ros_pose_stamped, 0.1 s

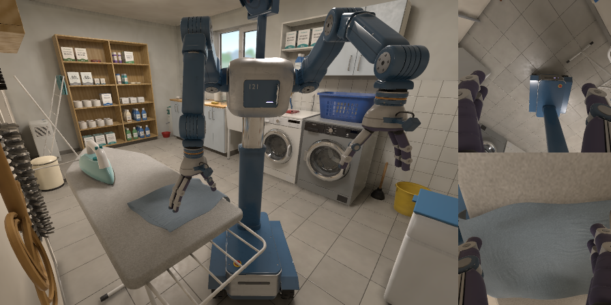R 558 -251 924, -1 -3 -100, 73 -69 1, 126, tips 0 -82 143, 12 81 144, -12 81 144. L 660 226 1088, 0 0 -100, 0 -100 0, 126, tips 0 75 145, 12 -74 147, -12 -74 147. Camera 1152 -136 1296, -94 -1 -34, -1 100 0
right_pose: {position: {x: 0.5580, y: -0.2506, z: 0.9241}, orientation: {x: 0.918, y: 0.396, z: -0.012, w: 0.010}}
right_gripper: {position: 0.1261}
right_thumb: {thumb_x: 0.0000, thumb_y: -0.0815, thumb_z: 0.1427}
right_index: {index_x: 0.0115, index_y: 0.0809, index_z: 0.1436}
right_middle: {middle_x: -0.0115, middle_y: 0.0809, middle_z: 0.1437}
left_pose: {position: {x: 0.6598, y: 0.2258, z: 1.0885}, orientation: {x: 1.000, y: 0.000, z: -0.002, w: 0.000}}
left_gripper: {position: 0.1261}
left_thumb: {thumb_x: 0.0000, thumb_y: 0.0752, thumb_z: 0.1454}
left_index: {index_x: 0.0115, index_y: -0.0741, index_z: 0.1465}
left_middle: {middle_x: -0.0115, middle_y: -0.0741, middle_z: 0.1465}

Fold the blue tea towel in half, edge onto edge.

right_pose: {position: {x: 0.5340, y: -0.2599, z: 0.9392}, orientation: {x: 0.914, y: 0.405, z: 0.017, w: -0.001}}
right_thumb: {thumb_x: 0.0000, thumb_y: -0.0816, thumb_z: 0.1426}
right_middle: {middle_x: -0.0115, middle_y: 0.0806, middle_z: 0.1438}
left_pose: {position: {x: 0.6595, y: 0.2251, z: 1.0890}, orientation: {x: 1.000, y: 0.000, z: -0.001, w: 0.000}}
